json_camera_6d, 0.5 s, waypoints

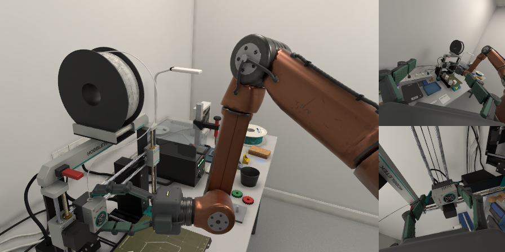R -200 194 613, -100 -2 5, 0 93 37, 95. L -41 220 -93, -46 -30 84, 89 -18 42, 138. Camera 706, 4 -92 -39
{"right": {"position": [-0.200, 0.194, 0.613], "rotation": [0.052, -0.374, 0.926, 0.002, 0.927, 0.375], "gripper": 0.095}, "left": {"position": [-0.041, 0.220, -0.093], "rotation": [-0.030, -0.938, -0.347, 0.889, -0.183, 0.420], "gripper": 0.138}}

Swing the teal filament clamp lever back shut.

{"right": {"position": [-0.193, 0.198, 0.615], "rotation": [0.053, -0.394, 0.917, -0.060, 0.916, 0.397], "gripper": 0.084}, "left": {"position": [-0.041, 0.220, -0.094], "rotation": [-0.028, -0.938, -0.347, 0.889, -0.182, 0.420], "gripper": 0.138}}
